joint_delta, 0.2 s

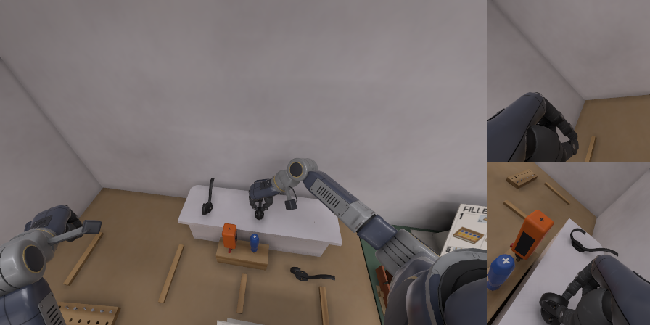R joints 51 47 -78 78 74 -66 -54, 501 -151 1063, 0 0 -100, 34 94 0, 2, tips 15 34 124, 16 56 126, 7 45 63, -10 42 56, -22 42 51. L joints 65 8 -43 128 6 -82 2, 436 342 1216, 24 9 -97, -91 -33 -26, 0, tips 15 -40 123, 18 -52 125, 7 -43 68, -10 -41 61, -21 -40 55. Torso joints 845. Base. Camera 113 -16 1708, 69 -14 -71, -20 -98 0

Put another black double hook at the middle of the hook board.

R507490493507492503501498t502514495i503486495m500500500r500500500l501499501 L500500500500500500500500t500497499i500504499m500500500r500500500l501501501 B500500500
